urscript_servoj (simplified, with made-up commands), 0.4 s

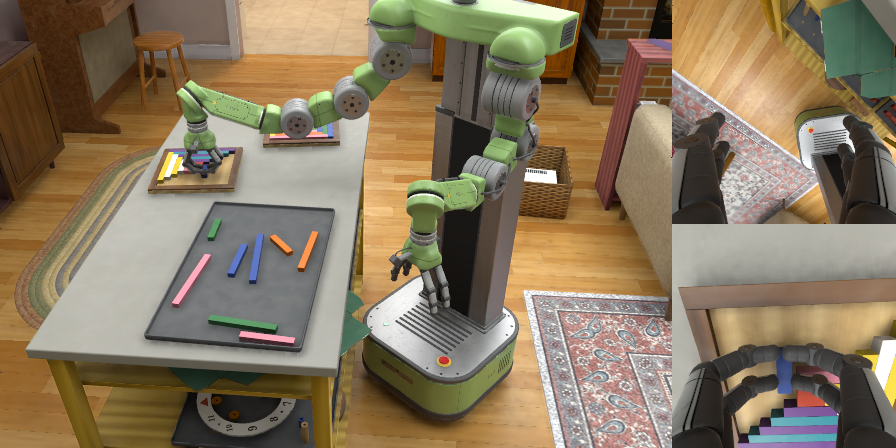R joints 43 42 15 54 123 145 124, 502 -584 827, 0 0 -100, 71 -70 0, 1, tips 18 -11 128, 18 6 127, -18 14 130, -18 -14 130. L joints 8 -24 90 48 60 -148 131, 473 256 833, 0 1 -100, -19 -98 -1, 126, tips 18 74 147, 18 -74 147, -18 -74 147, -18 74 147. Torso joints 604. Base. Camera 1432 983 1848, -57 -60 -57, -72 70 -2
right: servoj([0.7449, 0.7295, 0.2637, 0.9505, 2.1405, 2.5294, 2.1671])
right: rq_move(253)
right: set_thumb([0.018, -0.011, 0.128])
right: set_index([0.018, 0.006, 0.127])
right: set_middle([-0.018, 0.014, 0.130])
right: set_ring([-0.018, -0.014, 0.130])
left: servoj([0.1470, -0.4211, 1.5636, 0.8310, 1.0495, -2.5873, 2.2825])
left: rq_move(0)
left: set_thumb([0.018, 0.074, 0.147])
left: set_index([0.018, -0.074, 0.147])
left: set_middle([-0.018, -0.074, 0.147])
left: set_ring([-0.018, 0.074, 0.147])
set_torso([0.604])
set_base([0.000, 0.000, 0.0000])

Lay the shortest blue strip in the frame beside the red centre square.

right: servoj([0.7546, 0.7536, 0.2409, 0.9363, 2.1634, 2.5003, 2.1800])
right: set_middle([-0.018, 0.008, 0.126])
right: set_ring([-0.018, -0.007, 0.126])
set_base([0.000, 0.000, 0.0002])
